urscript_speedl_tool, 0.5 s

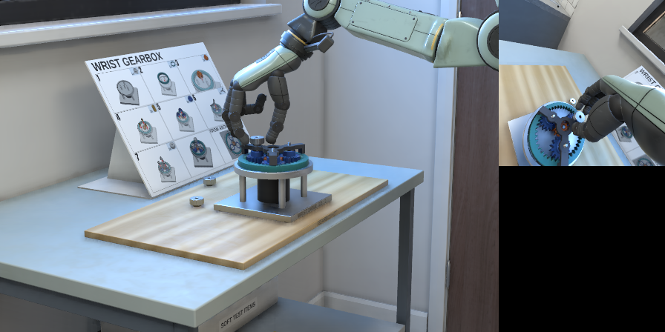R 10 307 1488, -2 100 0, -100 -2 -3, 29, tips 19 32 149, 31 80 150, 8 81 150, -13 48 80. Camera 451, 0 24 97, 100 2 0

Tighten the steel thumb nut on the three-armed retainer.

speedl(in_tool([-0.002, 0.000, -0.001, 0.00, 0.03, -1.49]), a=5)
rq_move(191)
set_thumb([0.000, 0.000, 0.000])
set_index([0.000, 0.000, 0.000])
set_middle([0.000, 0.000, 0.000])
set_ring([0.000, 0.000, 0.000])
